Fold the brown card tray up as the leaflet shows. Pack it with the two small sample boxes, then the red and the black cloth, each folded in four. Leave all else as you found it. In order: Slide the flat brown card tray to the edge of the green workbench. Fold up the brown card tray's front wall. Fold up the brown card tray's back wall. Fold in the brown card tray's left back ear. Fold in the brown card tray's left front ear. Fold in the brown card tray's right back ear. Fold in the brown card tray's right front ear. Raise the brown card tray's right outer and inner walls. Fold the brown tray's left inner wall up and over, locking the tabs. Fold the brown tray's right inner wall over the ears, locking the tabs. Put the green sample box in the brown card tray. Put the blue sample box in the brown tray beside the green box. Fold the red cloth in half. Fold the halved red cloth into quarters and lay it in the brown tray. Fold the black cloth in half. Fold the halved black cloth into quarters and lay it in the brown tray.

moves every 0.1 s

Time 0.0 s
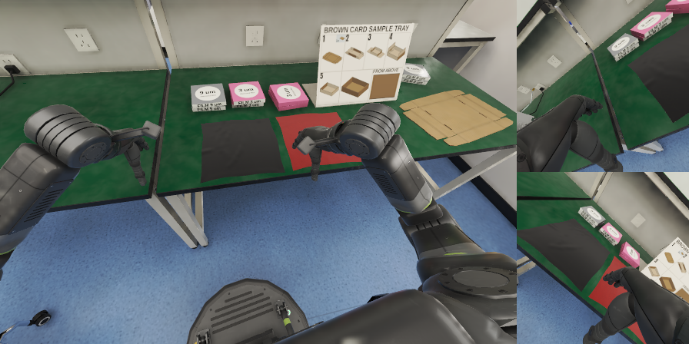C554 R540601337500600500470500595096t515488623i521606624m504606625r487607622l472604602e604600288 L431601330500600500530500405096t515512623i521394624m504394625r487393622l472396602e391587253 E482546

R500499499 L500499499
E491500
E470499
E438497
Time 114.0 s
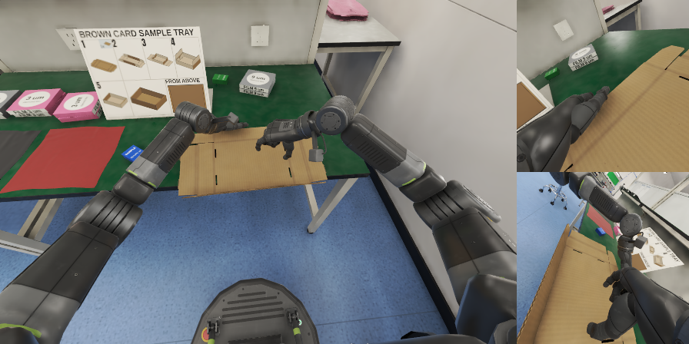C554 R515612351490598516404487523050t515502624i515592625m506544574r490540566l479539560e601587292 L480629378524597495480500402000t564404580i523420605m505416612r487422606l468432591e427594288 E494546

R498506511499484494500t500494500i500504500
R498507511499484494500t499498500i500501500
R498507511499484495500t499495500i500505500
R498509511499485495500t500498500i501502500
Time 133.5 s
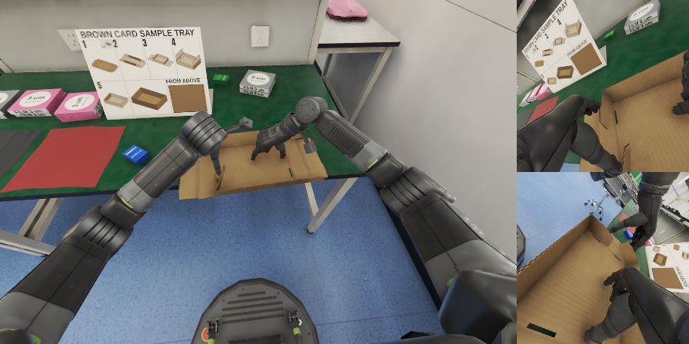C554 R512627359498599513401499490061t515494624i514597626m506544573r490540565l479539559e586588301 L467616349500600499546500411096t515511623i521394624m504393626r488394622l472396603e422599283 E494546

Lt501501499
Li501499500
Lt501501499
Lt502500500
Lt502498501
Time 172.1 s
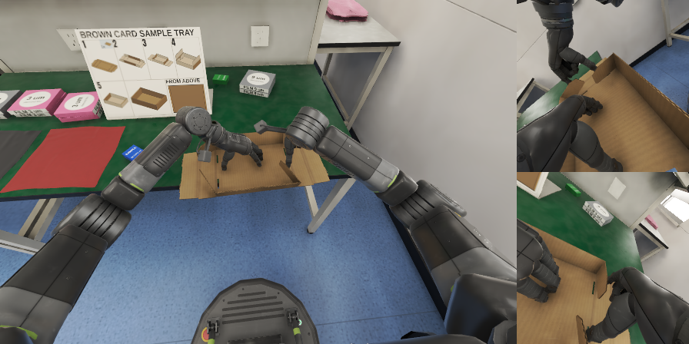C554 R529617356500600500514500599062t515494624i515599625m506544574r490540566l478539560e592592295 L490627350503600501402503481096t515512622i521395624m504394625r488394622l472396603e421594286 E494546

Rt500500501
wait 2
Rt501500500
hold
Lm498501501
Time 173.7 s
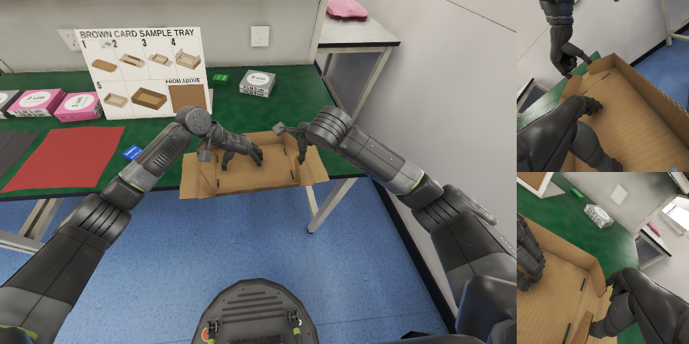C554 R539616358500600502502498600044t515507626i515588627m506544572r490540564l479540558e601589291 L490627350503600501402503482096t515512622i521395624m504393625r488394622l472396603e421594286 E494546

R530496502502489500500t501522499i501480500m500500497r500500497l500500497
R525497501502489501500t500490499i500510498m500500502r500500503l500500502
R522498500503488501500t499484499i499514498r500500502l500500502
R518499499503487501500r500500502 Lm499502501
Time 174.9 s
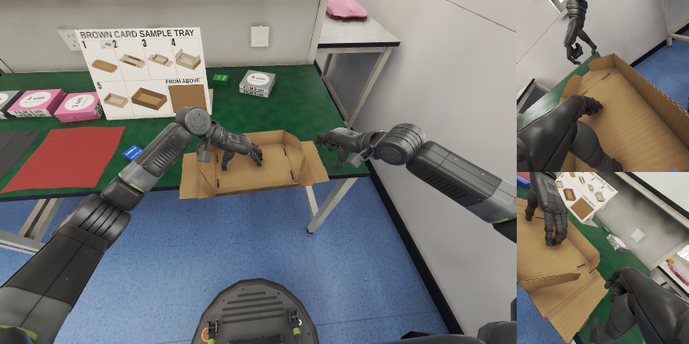C554 R559617352487598516449480583037t515510615i515582613m506544575r490540566l478539560e628576267 L490627350503600501402504482096t515512622i521395624m504394626r488394622l472396603e421594286 E494546

R510504488505485503500t500506498i500495499m500500499r500500499l500500499
R509505488505485503500t500503495i500497495m501500500r499500500
R508505488505484503500t501504494i501496494 Lt500495501
R507505489505484503500i501498496l501500500 Lm499501500
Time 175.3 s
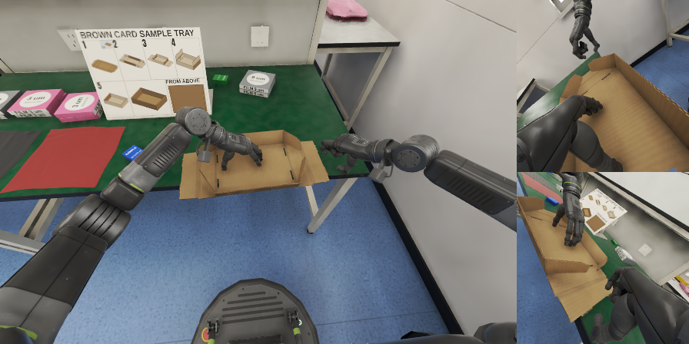C554 R562619348479596519434472569029t516516608i516577608m507544574r489540566l478539559e633570261 L490627350503600501402504481096t515512622i521395624m504394626r488394622l472396603e421594286 E494546

R506505490505484503500t501502497i501497499m499500500
R504506492504485504500t500502500i500499500m499500500r501500500
R502506492504484504500t500504499i500496499m500500499r501500499l500500499
R501507493503484505500t500504500i500497500m501500500r501500500l500499500
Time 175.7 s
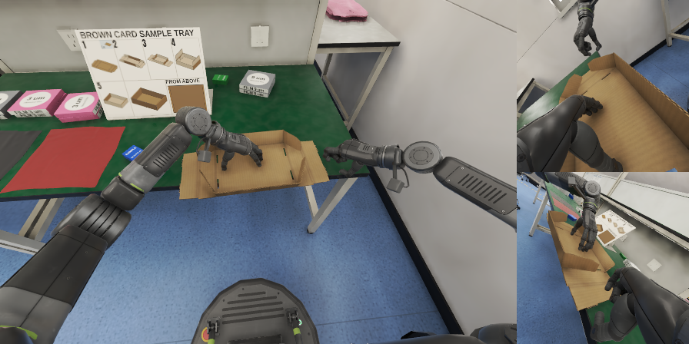C554 R564621344471594520423465552024t516519606i516574607m506544574r490540566l479539559e634570258 L490627350503600501402503481096t515512622i521395624m504394625r488394622l472396603e421594287 E494546

R500509493503483505500i500497499m500500499r500500499
R499512493503484505500t500499500i500500501m500500501r499500500l500500501
R498513493503484505500i500499500e491519505 Lm499501501
R497514495502484506500t500502499i500496499m500500499r500500499l500501499e489520508
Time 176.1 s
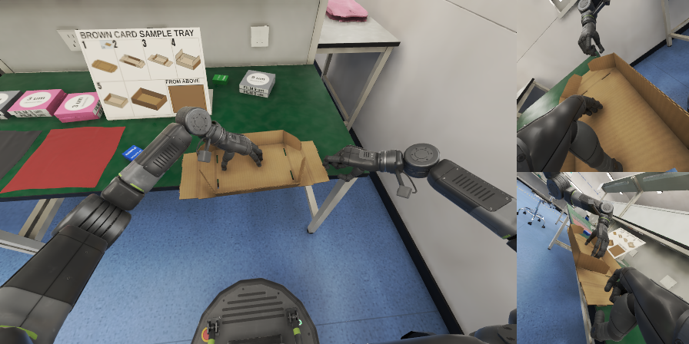C554 R563626342460590516416457533023t516520606i517572607m506544575r490540566l478539560e631578258 L490627350503600501402503481096t515512622i521395624m504393625r488394622l472396603e421594287 E494546

R496516497502485505500t501503500i500498500m499500500r500500501l501500500
R492520498502488504500i500498500m500500499r501500500
R488518499501492502500t501500501i500501501m500500501r500500501l500500501
R482512501500496501500t500501500
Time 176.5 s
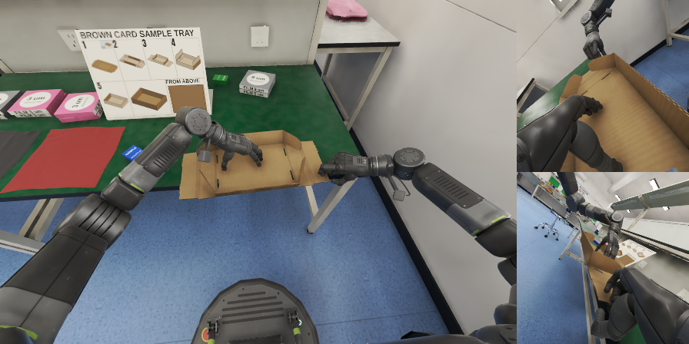C554 R560633341453588511415452520019t517522607i517570607m506544574r490540566l479539560e626586262 L490627350503600501402503481096t515512622i521395624m504394625r488394622l472396603e421594286 E494546

R479504502
R479501502
R484500501
R491500500
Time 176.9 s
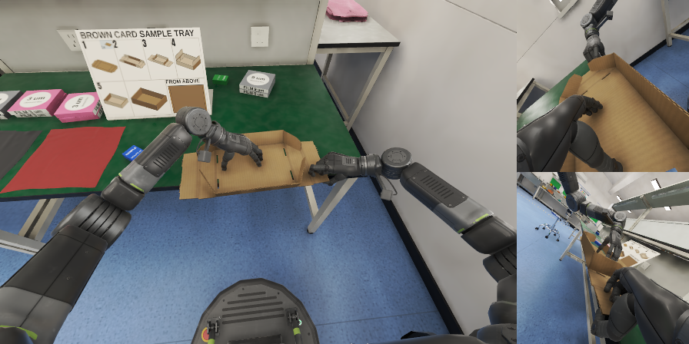C554 R553633341453588511414452519018t517523606i517570607m506544575r490540566l478539560e623589264 L490627350503600501402503481096t515512622i521395624m504394625r488394622l472396603e421594287 E494546

Lm499501502
hold
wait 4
Ri499500500 Lm498501500
hold
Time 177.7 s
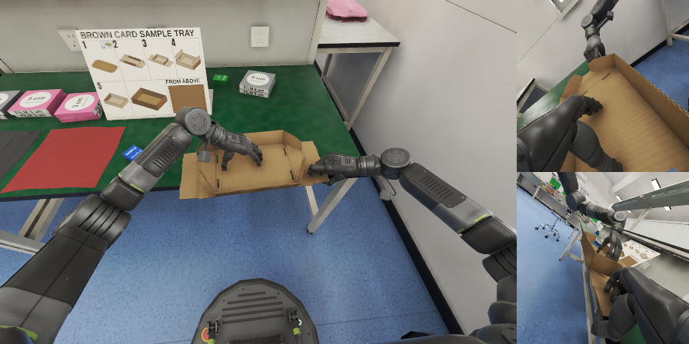C554 R552633341453588511414452519019t517523606i517571607m506544575r490540566l478539560e623589264 L490627350503600501402504481096t515512622i521395624m504394626r488394622l472396603e421594286 E494546

hold
hold
Lm499501501
hold
hold
Ri500500501
hold
Lt501495501
R499500501
hold
hold
R499500500
hold
Ri499500500
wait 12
Ri500501499
hold
hold
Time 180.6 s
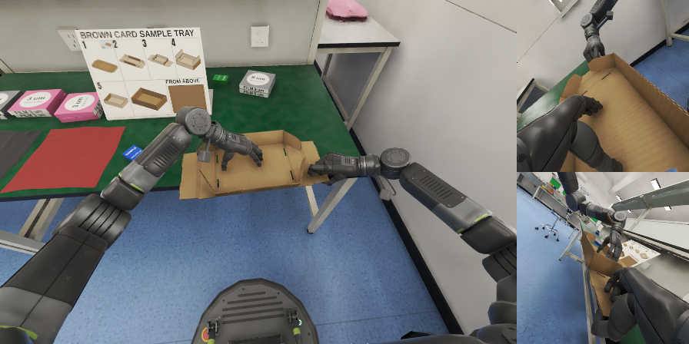C554 R552633341453588511414452520019t517523606i517572607m506544575r490540566l478539560e623589264 L490627350503600501402503482096t515512622i521395624m504393625r488394622l472396603e421594287 E494546

Ri500500501
Ri500499501
Lm499502501
Lt500495501
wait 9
Ri500499499
hold
hold
hold
Ri500500501
hold
Lm498502501
hold
hold
Ri500501500
hold
Lm499502501
hold
hold
hold
hold
hold
hold
Ri499500501
hold
hold
hold
hold
hold
hold
hold
hold
Ri500500499
hold
hold
hold
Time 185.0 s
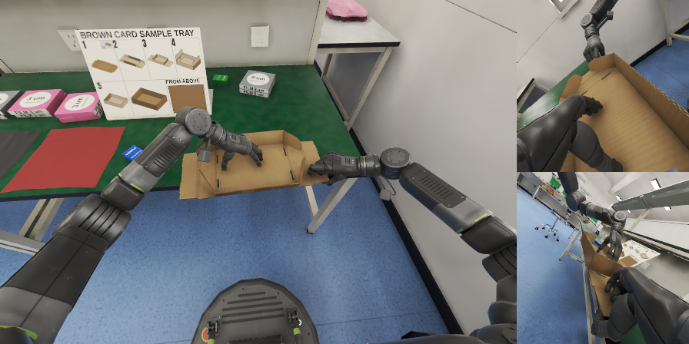C554 R552633341453588511414452520019t517523606i517571607m506544575r490540566l478539560e623589264 L490627350503600501402503482096t515512622i521395624m504394625r488394622l472396603e421594287 E494546

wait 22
R499498500 Lm499502501
R499497501
R499495501
R500494501
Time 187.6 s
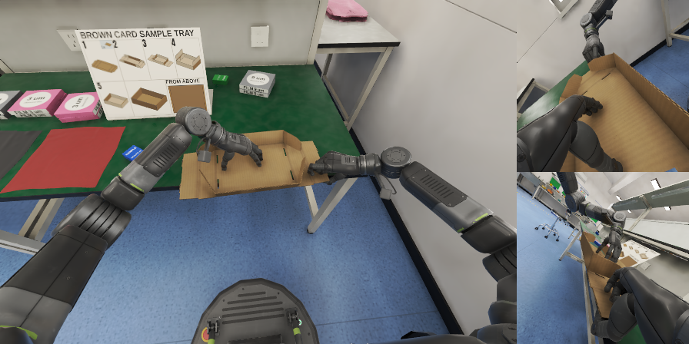C554 R552632341453588511414452520019t517523606i517571607m506544575r490540566l478539560e623589265 L490627350503600501402503482096t515512622i521395624m504394625r488394622l472396603e421594286 E494546

R500493501
R499492501
R499492501t500499500
R499493501
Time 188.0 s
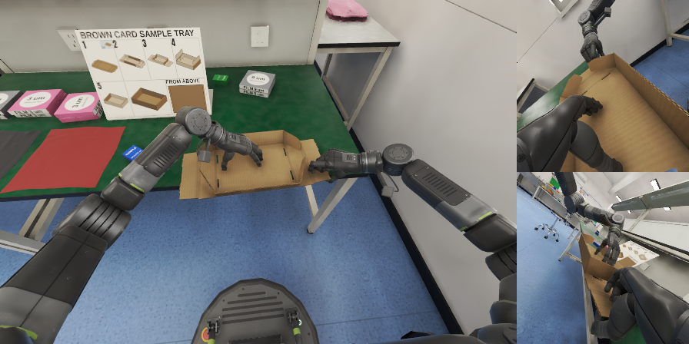C554 R552630342453588511414452520020t517523606i517571607m506544575r490540566l478539560e624588265 L490627350503600501402503482096t515512622i521395624m504394625r488394622l472396603e421594286 E494546

R500494501
R499493501
R499493501t500501500
R498493501
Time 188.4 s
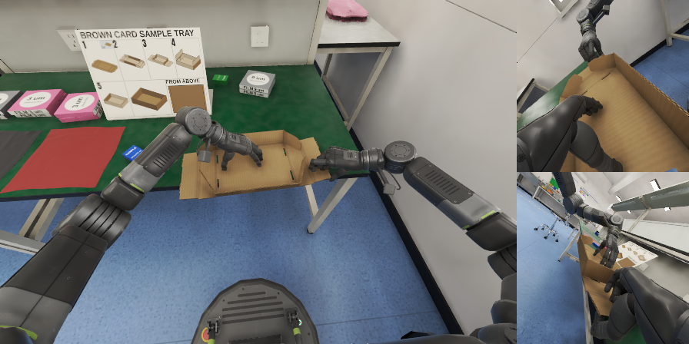C554 R552627342453588511414452520020t517522607i517571607m506544575r490540566l478539560e624587265 L490627350503600501402503482096t515512622i521395624m504394625r488394622l472396603e421594286 E494546

R498493501
R498492501
R498492501
R498493500
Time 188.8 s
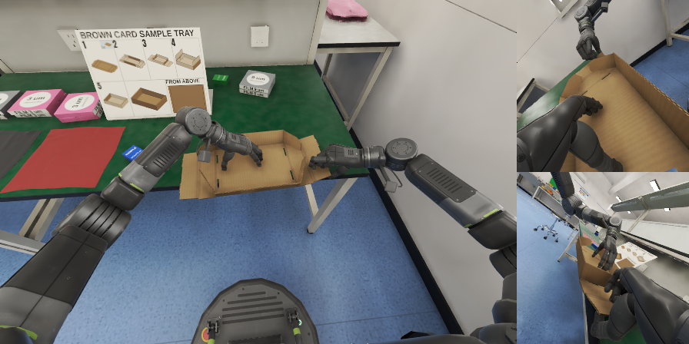C554 R552625342453588511414452519020t517522607i517571607m506544575r490540566l478539560e624586265 L490627350503600501402503481096t515512622i521395624m504394625r488394622l472396603e421594286 E494546

R498493500t499502499e502494502
R498493501
R497493501
R497493501
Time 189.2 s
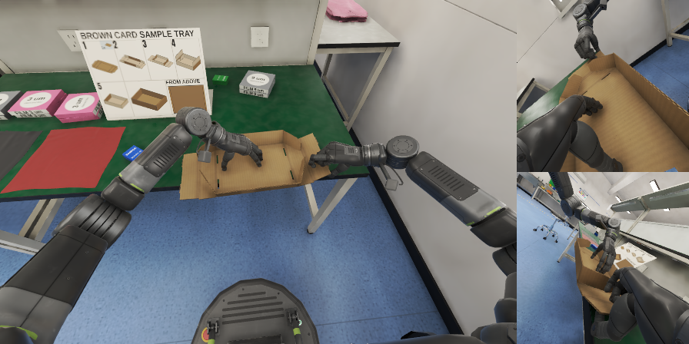C554 R551623343453588511415452520020t517522607i517571607m506544575r490540566l478539560e625585266 L490627350503600501402503481096t515512622i521395624m504394625r488394622l472396603e421594287 E494546

R497493500
R497493500t500503499
R497493500
R496493500
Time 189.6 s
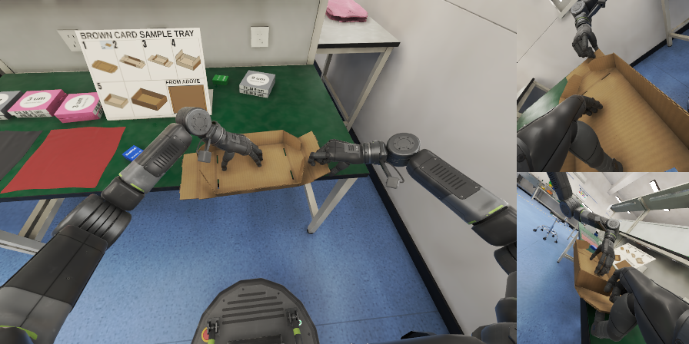C554 R550620343453588511415452520019t517523607i517571607m506544575r490540566l478539560e625584266 L490627350503600501402503481096t515512622i521395624m504394625r488394622l472396603e421594286 E494546

R496493500
R496493500
R496493500t500502499
R496493500
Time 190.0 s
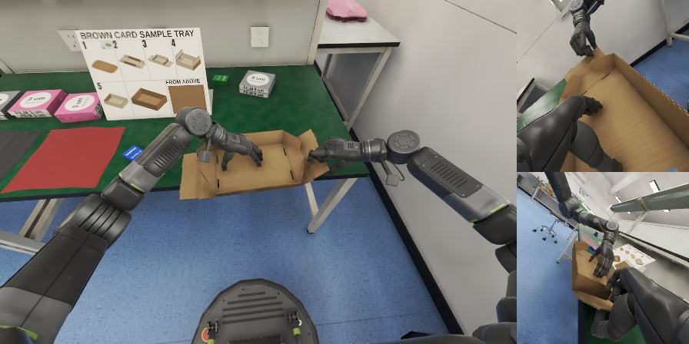C554 R549618343453588511415452520019t517523606i517571607m506544575r490540566l478539560e625583267 L490627350503600501402503481096t515512622i521395624m504394625r488394622l472396603e421594286 E494546

R496494499 Lm500502501
R496494499
R496494499
R495494500
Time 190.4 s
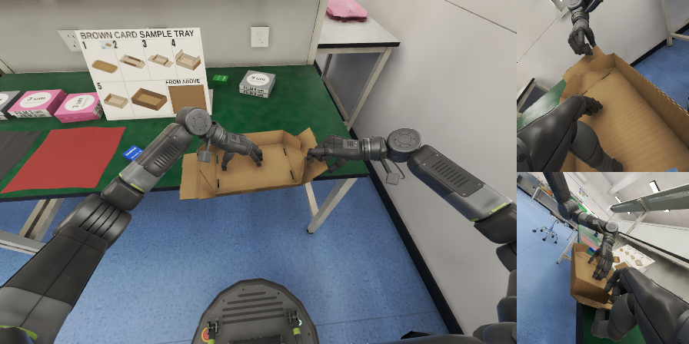C554 R547616342453588511415452520019t517523606i517571607m506544575r490540566l478539560e625583267 L490627350503600501402503481096t515512622i521395624m504394625r488394622l472396603e421594286 E494546

R495494500
R495494499
R495494499
R495494499
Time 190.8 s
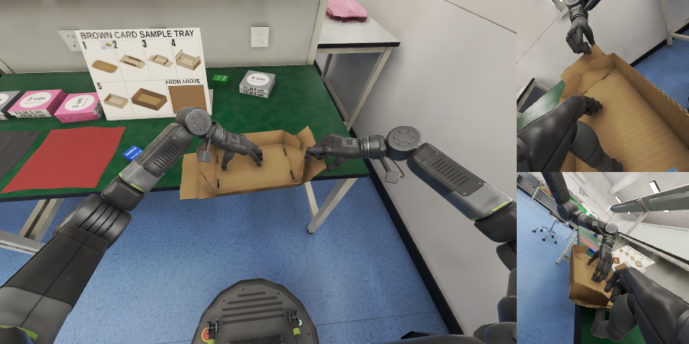C554 R546614342453588511414452519019t517523606i517571607m506544575r490540566l478539560e625582267 L490627350503600501402503481096t515512622i521395624m504394625r488394622l472396603e421594286 E494546

R495494499
R495494499
R495494499
R495494499
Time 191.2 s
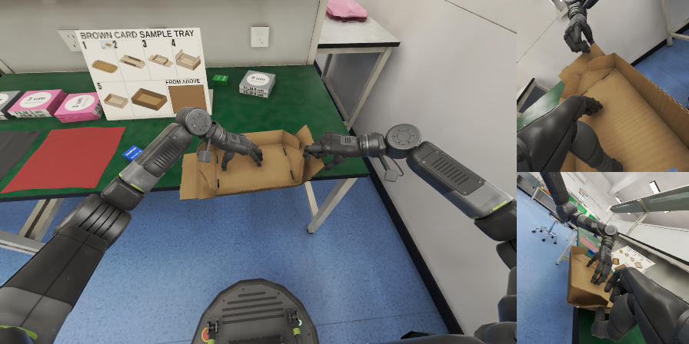C554 R544612342453588511415452519019t516523606i517571607m506544575r490540566l478539560e625582268 L490627350503600501402503481096t515512622i521395624m504394625r488394622l472396603e421594286 E494546

R494495499
R494495499t501501500
R494495499
R494495499
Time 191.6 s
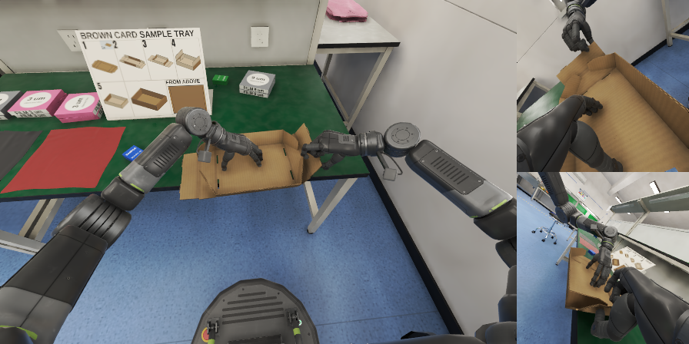C554 R542611342453588511414452519019t517523607i517571607m506544575r490540566l478539560e625582269 L490627350503600501402503481096t515512622i521395624m504394625r488394622l472396603e421594286 E494546

R493495499
R494495499
R494496499
R494496499
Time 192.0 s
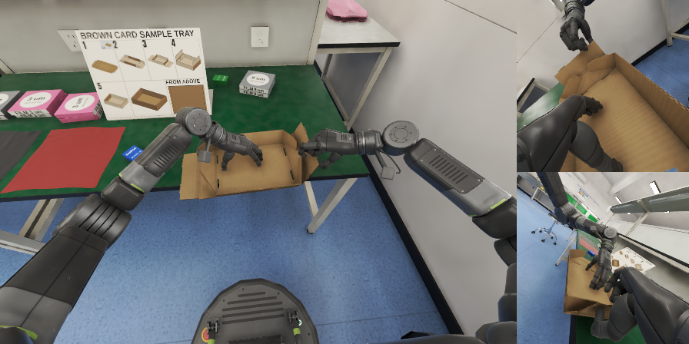C554 R540609341453588511414452520020t517523607i517571607m506544575r490540566l478539560e625581269 L490627350503600501402503481096t515512622i521395624m504394625r488394622l472396603e421594286 E494546

R493496499 Lm499502501
R493496499 Lt499495501
R493496499t500502499
R494496499
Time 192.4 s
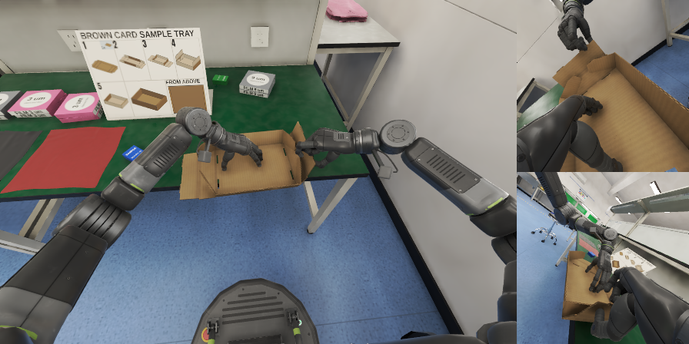C554 R538608341453588511414452519019t517523607i517571607m506544575r490540566l478539560e624582270 L490627350503600501402503481096t515512622i521395624m504394625r488394622l472396603e421594286 E494546

R494497499
R493497499
R492497499t501502499
R493497499
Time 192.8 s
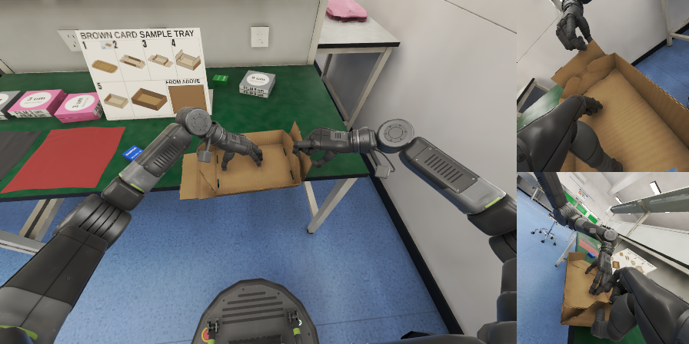C554 R536607341453588511414452519019t517523606i517571607m506544575r490540566l478539560e624582271 L490627350503600501402503481096t515512622i521395624m504394625r488394622l472396603e421594286 E494546

R493497499
R493497499
R492497499e500498504
R492498499e500498504
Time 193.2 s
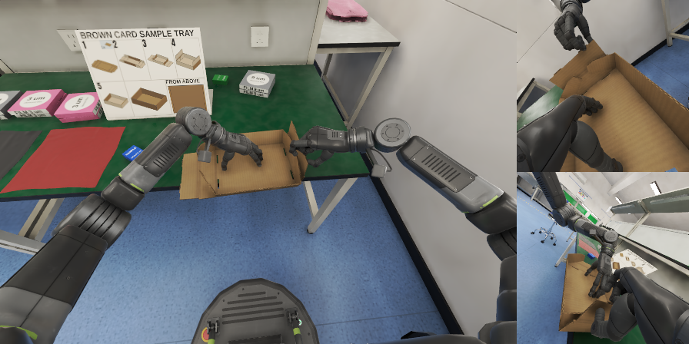C554 R533606340453588511414452519019t517523606i517571607m506544575r490540566l478539560e623581272 L490627350503600501402503481096t515512622i521395624m504394625r488394622l472396603e421594286 E494546

R493498499
R493498499
R493499499t500501500
R493499499
